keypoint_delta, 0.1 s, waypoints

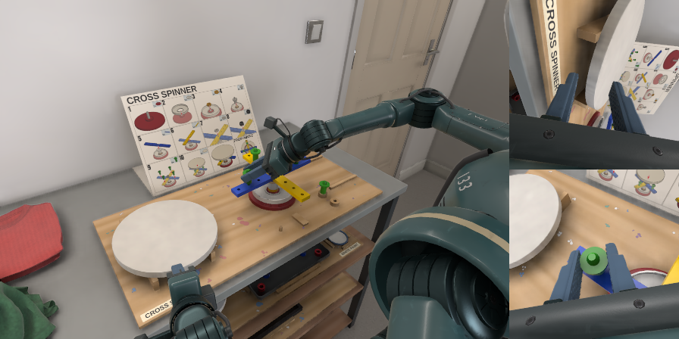R -4 465 700, -76 63 14, 15 -3 99, 29. L -129 520 399, -35 43 83, -17 -90 40, 38. Base. Camera 588, 2 54 84, 100 -3 0

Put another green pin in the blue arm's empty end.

R500514501504499526496501470 L498501500502499501501499501 B500500500
